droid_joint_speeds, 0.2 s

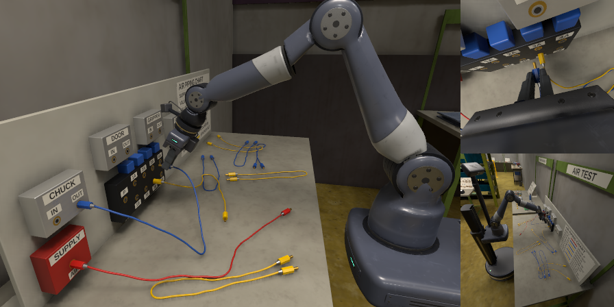R joints 3 40 73 2 37 -4, 680 -25 143, 50 0 -87, 0 -100 1, 13. Torso joints 505. Base. Camera 343 639 458, 21 -91 -37, -97 -22 0

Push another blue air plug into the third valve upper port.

[0.04, 0.12, 0.00, 0.10, -0.10, -0.12, 1.00, 0.001, 0.000, 0.000, 0.00]
